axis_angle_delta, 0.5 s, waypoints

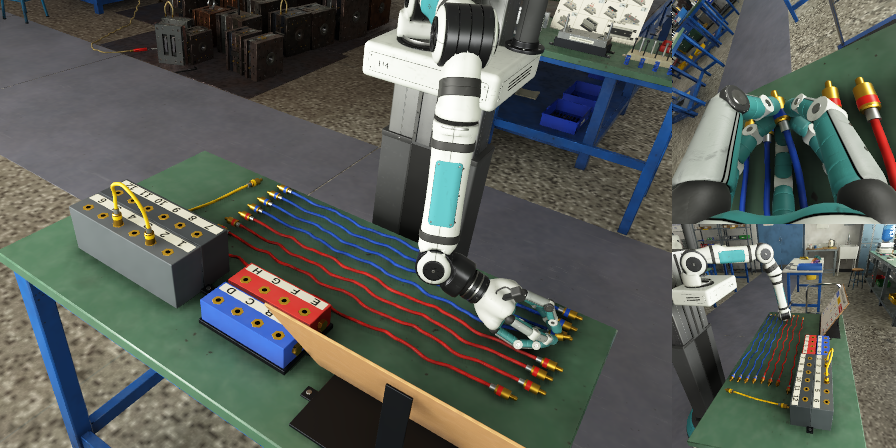R 402 490 36, -23 89 -38, 10 -37 -92, 15, tips 0 -20 144, 14 -5 147, 8 10 145, -9 10 146, -15 -6 147. Base. Camera 1290 561 798, -69 -44 -57, -57 82 6

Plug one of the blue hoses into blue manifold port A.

position: 0.0 0.0 0.5; rotation: -0.58 -0.82 0.04 1.0; gripper: 0.0; thumb: 0.0 0.6 -0.3; index: -1.8 0.6 -1.1; middle: -0.9 -1.0 -0.8; ring: 1.1 -1.2 -0.9; little: 1.7 0.6 -1.0
base: 0.0 0.0 0.0
